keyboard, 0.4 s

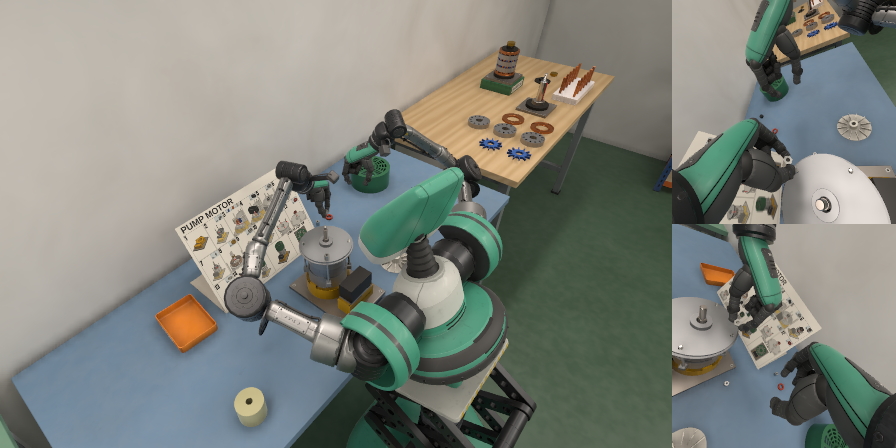R 43 772 1065, 0 100 0, -98 0 19, 20, tips 15 22 124, 15 71 125, 7 43 74, -10 40 66, -22 39 60. L -56 801 958, 15 98 -10, -29 -5 -96, 2, tips 16 -35 124, 16 -59 126, 7 -45 64, -10 -43 57, -22 -41 51. Base. Camera 1056, -2 66 75, 100 3 0

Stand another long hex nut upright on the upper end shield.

R> x1 L> a4 k3 q1 l16 x2
